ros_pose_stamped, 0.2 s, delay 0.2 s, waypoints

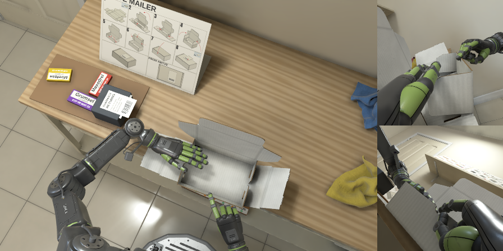R 339 -32 824, 75 46 -48, 27 44 86, 0, tips 33 78 95, 29 110 121, 5 40 64, -10 38 58, -22 38 54. L 413 140 822, -22 -52 -82, -16 85 -50, 29, tips 55 -104 74, 26 -143 97, 4 -153 102, -18 -145 98, -39 -123 86. Base. Camera 117 -10 2058, 34 14 -93, 37 -93 0
right_pose: {position: {x: 0.3395, y: -0.0317, z: 0.8241}, orientation: {x: 0.329, y: 0.793, z: 0.415, w: 0.301}}
right_gripper: {position: 0.0000}
right_thumb: {thumb_x: 0.0329, thumb_y: 0.0783, thumb_z: 0.0949}
right_index: {index_x: 0.0292, index_y: 0.1101, index_z: 0.1214}
right_middle: {middle_x: 0.0052, middle_y: 0.0402, middle_z: 0.0636}
right_ring: {ring_x: -0.0098, ring_y: 0.0379, ring_z: 0.0584}
right_little: {little_x: -0.0219, little_y: 0.0380, little_z: 0.0544}
left_pose: {position: {x: 0.4126, y: 0.1395, z: 0.8218}, orientation: {x: 0.048, y: -0.953, z: 0.268, w: 0.131}}
left_gripper: {position: 0.0294}
left_thumb: {thumb_x: 0.0552, thumb_y: -0.1036, thumb_z: 0.0741}
left_index: {index_x: 0.0265, index_y: -0.1432, index_z: 0.0966}
left_middle: {middle_x: 0.0042, middle_y: -0.1529, middle_z: 0.1016}
left_ring: {ring_x: -0.0179, ring_y: -0.1450, ring_z: 0.0976}
left_little: {little_x: -0.0393, little_y: -0.1226, little_z: 0.0859}
base: {forward: 0.0000, left: 0.0000, turn_left: 0.000}

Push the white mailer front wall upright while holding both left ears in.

right_pose: {position: {x: 0.3390, y: -0.0320, z: 0.8238}, orientation: {x: 0.329, y: 0.793, z: 0.415, w: 0.301}}
right_index: {index_x: 0.0291, index_y: 0.1091, index_z: 0.1216}
right_ring: {ring_x: -0.0099, ring_y: 0.0384, ring_z: 0.0590}
right_little: {little_x: -0.0221, little_y: 0.0378, little_z: 0.0545}
left_pose: {position: {x: 0.4237, y: 0.1391, z: 0.8042}, orientation: {x: 0.027, y: -0.960, z: 0.272, w: 0.061}}
left_gripper: {position: 0.0296}
left_thumb: {thumb_x: 0.0576, thumb_y: -0.1029, thumb_z: 0.0740}
left_index: {index_x: 0.0263, index_y: -0.1432, index_z: 0.0969}
left_middle: {middle_x: 0.0041, middle_y: -0.1529, middle_z: 0.1016}
left_ring: {ring_x: -0.0180, ring_y: -0.1450, ring_z: 0.0976}
left_little: {little_x: -0.0419, little_y: -0.1242, little_z: 0.0813}
base: {forward: 0.0001, left: -0.0001, turn_left: 0.000}
